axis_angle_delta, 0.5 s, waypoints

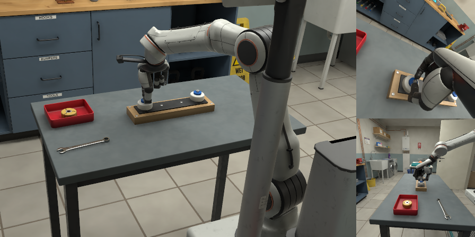R 684 128 68, -2 -2 -100, 96 -27 -1, 3, tips 24 49 154, 25 85 156, 9 62 96, -14 58 86, -31 57 78. Camera -654 622 791, 79 -37 -49, -39 -92 6

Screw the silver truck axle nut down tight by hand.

position: 0.2 0.1 0.1; rotation: 0.03 -0.01 1.00 32.8; gripper: 0.4; thumb: 0.0 0.0 0.0; index: 0.0 0.0 0.0; middle: 0.0 0.0 0.0; ring: 0.0 0.0 0.0; little: 0.0 0.0 0.0
